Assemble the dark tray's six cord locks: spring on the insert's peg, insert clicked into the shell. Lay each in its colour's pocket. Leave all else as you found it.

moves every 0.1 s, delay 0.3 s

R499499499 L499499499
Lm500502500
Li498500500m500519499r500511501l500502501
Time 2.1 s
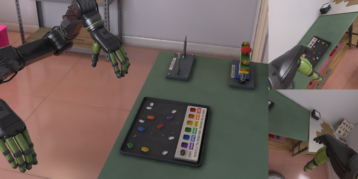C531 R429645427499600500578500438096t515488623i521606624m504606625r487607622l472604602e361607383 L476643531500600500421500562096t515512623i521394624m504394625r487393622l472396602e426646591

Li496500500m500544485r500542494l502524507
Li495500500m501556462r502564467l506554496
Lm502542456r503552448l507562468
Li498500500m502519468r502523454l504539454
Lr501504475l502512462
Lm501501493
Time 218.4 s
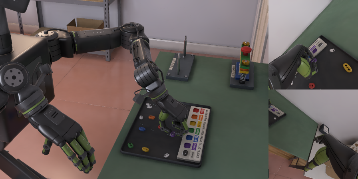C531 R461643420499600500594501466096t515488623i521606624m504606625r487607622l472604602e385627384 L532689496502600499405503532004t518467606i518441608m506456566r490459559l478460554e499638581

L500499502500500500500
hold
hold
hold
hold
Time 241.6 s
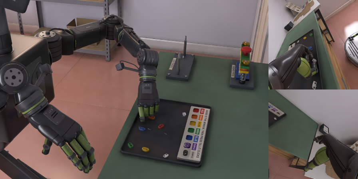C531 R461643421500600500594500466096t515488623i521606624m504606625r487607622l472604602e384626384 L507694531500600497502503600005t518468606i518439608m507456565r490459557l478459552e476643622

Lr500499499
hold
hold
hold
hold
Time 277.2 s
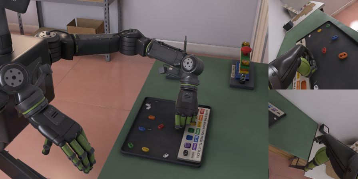C531 R461643421500600500594500466096t515488623i521606624m504606625r487607622l472604602e384626384 L538694518490600498517504599000t519460606i519447608m506455563r490457556l478458551e495647593

hold
hold
hold
hold
hold
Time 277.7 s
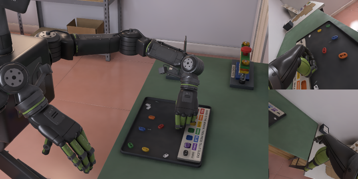C531 R461643421500600500594500466096t515488623i521606624m504606625r487607622l472604602e384626384 L538694518490600498517504599000t519460606i519447608m506455563r490457556l478458551e495647593

hold
hold
hold
hold
hold
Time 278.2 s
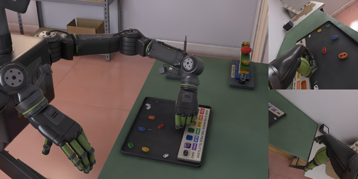C531 R461643421500600500594500466096t515488623i521606624m504606625r487607622l472604602e384626384 L538694518490600498517504599000t519460606i519447608m506455563r490457556l478458551e495647593

Lt499495497
hold
hold
Lt500498499i500502499
Lt501500500i500499500
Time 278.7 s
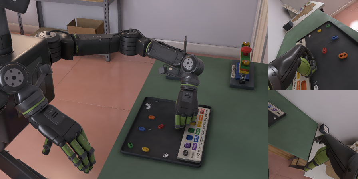C531 R461643421500600500594500466096t515488623i521606624m504606625r487607622l472604602e384626384 L538694518490600498517504599000t518460606i519447608m506455563r490457556l478458551e495647593

Lt501503500i500497500
Lt501505500i499495500
Lt500510501i499489500m500501504r500501502l500501501
Lt500508500m500501506r500502506l501502505
Lt499506500m500500507r500501505l500502504
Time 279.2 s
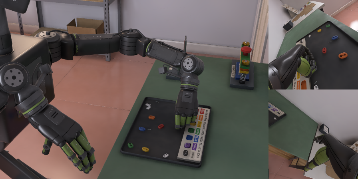C531 R461643421500600500594500466096t515488623i521606624m504606625r487607622l472604602e384626384 L538694518490600498517504599000t519463606i519444608m506455563r490457556l478458551e495647593

Lm500500506r500501503l501502504
Lm500500505r500500502l500501504
Lm500500504r500500502l501501504
Lr500500502
Lr500500502
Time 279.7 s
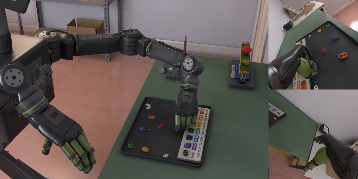C531 R461643421500600500594500466096t515488623i521606624m504606625r487607622l472604602e384626384 L538694518490600498517504599010t518471607i518435608m506456572r490459561l479461556e495647593

Lr500500502l500500501
Lr500500502
hold
L503499500499500497500r500501501
L508498499499500492500r500501501
L508498499499500492500
L504499500
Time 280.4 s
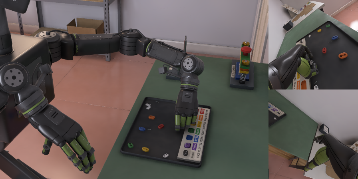C531 R461643421500600500594500466096t515488623i521606624m504606625r487607622l472604602e384626384 L538694518492600498517504599010t518471607i518435608m506456574r490459565l479461559e495647593

hold
L499500501
hold
L499499500
hold
